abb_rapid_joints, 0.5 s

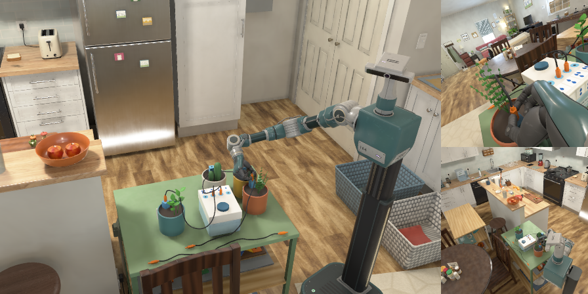R joints 1 54 5 66 122 -88 -31, 408 -381 155, -28 80 -53, 93 36 5, 1, tips 19 35 106, 18 58 108, 7 45 63, -10 43 56, -22 42 51. Torso joints 844. Base. Camera 1555 804 1374, -52 -66 -54, -79 61 2
MoveAbsJ [1.3,54.2,5.4,65.9,121.6,-88.0,-31.4], vmax, fine, tool0;
g_MoveTo 1.2;
Set_thumb [19.0,35.1,106.4];
Set_index [18.3,57.6,108.5];
Set_middle [6.6,45.0,62.5];
Set_ring [-9.8,42.9,55.8];
Set_little [-21.8,42.0,50.8];
Set_torso [843.6];
Set_base [0.0,0.0,0.0];

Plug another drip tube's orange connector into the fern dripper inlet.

MoveAbsJ [1.2,54.1,5.3,65.8,121.5,-87.9,-31.5], vmax, fine, tool0;
g_MoveTo 0.0;
Set_thumb [22.0,64.1,84.4];
Set_index [25.4,30.6,84.5];
Set_middle [6.7,45.0,62.6];
Set_ring [-10.5,43.4,55.0];
Set_little [-22.1,42.0,50.9];
Set_base [0.1,0.1,0.0];
